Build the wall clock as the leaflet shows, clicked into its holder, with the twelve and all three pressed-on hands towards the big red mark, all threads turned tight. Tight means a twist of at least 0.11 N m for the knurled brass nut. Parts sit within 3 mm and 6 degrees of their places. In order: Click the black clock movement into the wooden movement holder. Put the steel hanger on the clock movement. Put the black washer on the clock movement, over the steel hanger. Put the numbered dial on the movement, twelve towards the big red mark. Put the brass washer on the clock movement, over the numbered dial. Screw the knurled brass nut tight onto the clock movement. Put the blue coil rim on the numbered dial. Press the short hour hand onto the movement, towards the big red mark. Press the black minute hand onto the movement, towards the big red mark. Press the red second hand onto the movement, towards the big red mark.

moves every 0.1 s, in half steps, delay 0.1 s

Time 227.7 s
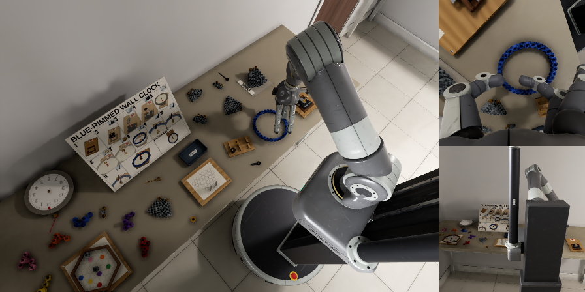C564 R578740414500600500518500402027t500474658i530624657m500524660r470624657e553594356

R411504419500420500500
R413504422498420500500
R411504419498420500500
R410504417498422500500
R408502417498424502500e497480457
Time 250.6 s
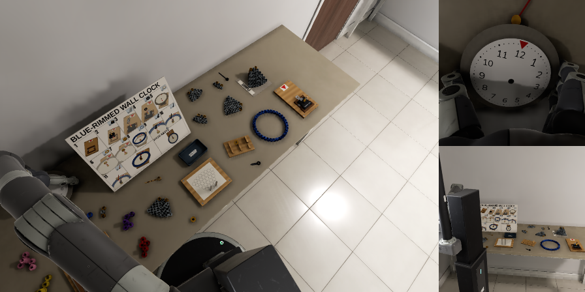C564 R342755320497600498411496454152t500395668i530595675m500600672r470595675e417637273

R500486500
R500486500
R500490500
hold
hold
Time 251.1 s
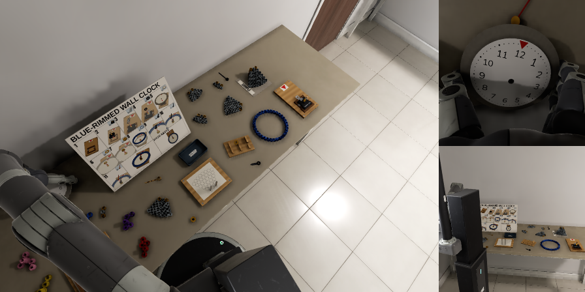C564 R342752320496600499411496455152t500395668i530595675m500600672r470595675e417635273

R500490500t500505503i500496502m500497502
R502476498500502500500
R514460487500512500500
R529452477500524500500
R546458462500538500500
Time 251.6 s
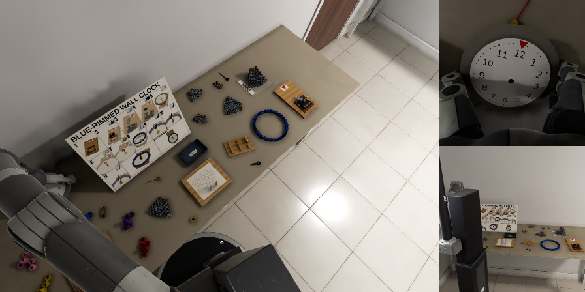C564 R345745317496600499407496463152t500394667i530595676m500600672r470594675e419625271

R562472449500552500500
R571478441500562500500
R579480438498570498500
R582482433498574498500
R580482436498576498500
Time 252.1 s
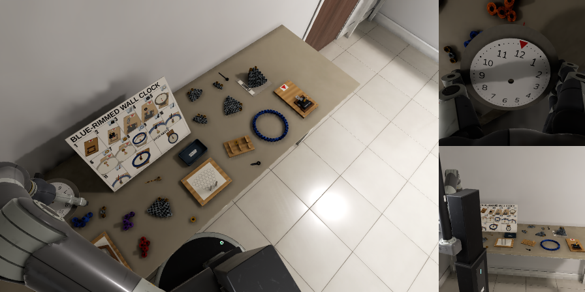C564 R362739303495600501401495516152t500394667i530595676m500600672r470594675e425600259

R578482436498576498500
R576484436500576498500
R578484436500576498500
R580482432498576498500
R580480434498572498500
